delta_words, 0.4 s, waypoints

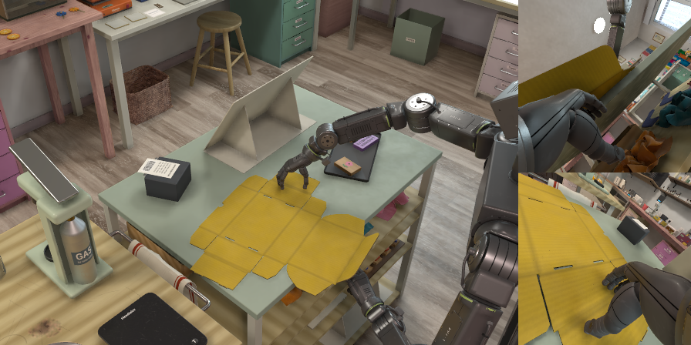R 126 1212 1446, -1 99 -14, -100 -2 -3, 60, tips 13 2 104, 18 75 105, 5 75 104, -10 76 102, -23 78 91. L 276 1294 1126, -43 54 72, 18 84 -51, 60, tips 13 -3 105, 18 -76 105, 3 -76 105, -10 -76 102, -23 -76 91. Base. Camera 2027, 1 62 78, 100 -1 0

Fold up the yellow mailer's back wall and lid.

R right 1 down 6 near 1 tipright 1 open 1t500502501i500500500m497502502r500500500l500500500 L left 2 down 1 away 2 tipaway 0 close 1t499500500m500500500r500499500l500499500 B500500500
